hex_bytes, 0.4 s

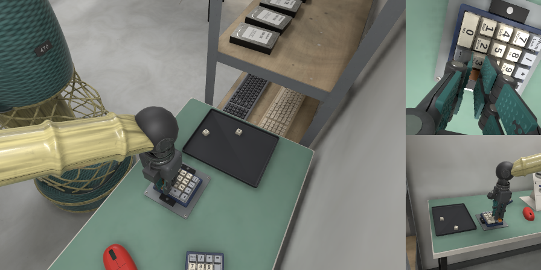R -78 606 280, 0 100 0, 87 0 -49, 14. Camera 658, 3 81 58, 100 -3 0

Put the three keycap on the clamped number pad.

7FB80481280B7E7800BEA
